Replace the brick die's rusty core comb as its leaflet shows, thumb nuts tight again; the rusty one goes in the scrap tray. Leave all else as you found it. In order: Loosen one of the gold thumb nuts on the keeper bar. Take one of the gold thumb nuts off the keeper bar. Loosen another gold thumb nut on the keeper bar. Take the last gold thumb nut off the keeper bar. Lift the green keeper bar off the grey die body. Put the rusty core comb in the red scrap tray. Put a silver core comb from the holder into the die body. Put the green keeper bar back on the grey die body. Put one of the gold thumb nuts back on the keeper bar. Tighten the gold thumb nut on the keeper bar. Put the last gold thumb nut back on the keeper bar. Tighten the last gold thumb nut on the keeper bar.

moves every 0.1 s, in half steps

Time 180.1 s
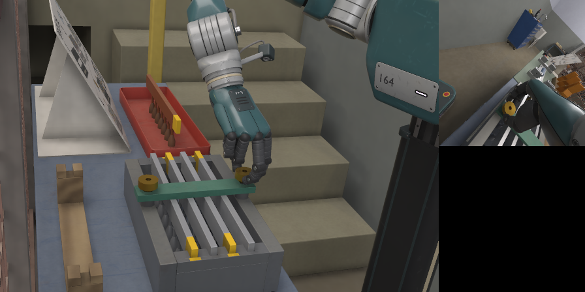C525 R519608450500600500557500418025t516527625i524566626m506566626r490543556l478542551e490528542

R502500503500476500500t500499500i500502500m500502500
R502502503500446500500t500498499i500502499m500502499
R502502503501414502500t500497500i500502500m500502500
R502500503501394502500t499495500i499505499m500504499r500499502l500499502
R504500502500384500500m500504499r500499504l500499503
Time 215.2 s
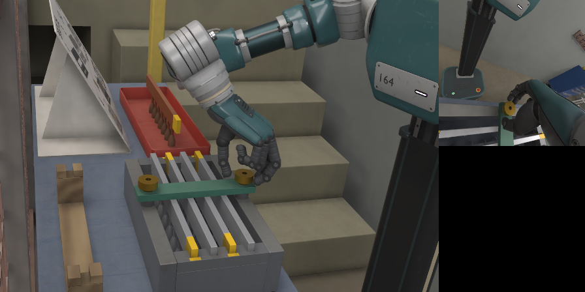C525 R519609449500600500599500487035t515520624i524571626m506571626r490540566l479539559e493587524

Rt500504500i500493500m500494500
Rt500504500i500496500m500494500
R503500500500502500500t500504500i500499499m500497500
R502500499500508500500t500504500m500500499
R500500500500514500500t500501500i500496499m500498499
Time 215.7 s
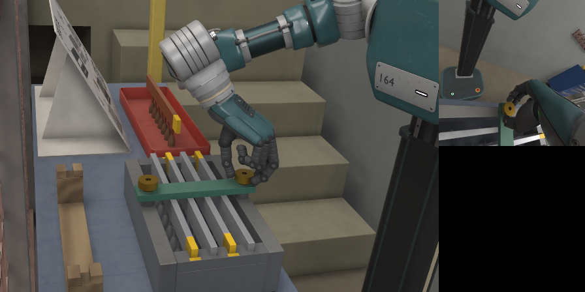C525 R519609449500600500599500485027t515525624i524568626m506567626r490540566l479539559e493587525

R502500499500524500500t501508499i499491499m500493498r500500499l500500499
R503500500500534500500t502515496i498487497m500489496r500500497l500500497
R500498500500538500500t502519495i498487497m500488496
R500498500500536500500t504521493i498488496m499488495r500500497
R500498500500522500500t506520494r500500497l501501498
